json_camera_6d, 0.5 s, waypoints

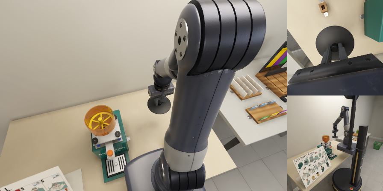R 80 33 719, 1 61 79, -95 24 -18, 23. Base. Head -17 53. Camera 850, 0 -61 -80
{"arm": {"position": [0.080, 0.033, 0.719], "rotation": [0.300, 0.757, -0.581, -0.954, 0.243, -0.176], "gripper": 0.023}, "base": [0.000, 0.000, 0.000], "head": [-0.301, 0.919]}

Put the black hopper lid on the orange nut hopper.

{"arm": {"position": [-0.062, 0.020, 0.581], "rotation": [0.301, 0.756, -0.582, -0.954, 0.240, -0.181], "gripper": 0.018}, "base": [0.000, 0.000, 0.000], "head": [-0.301, 0.919]}
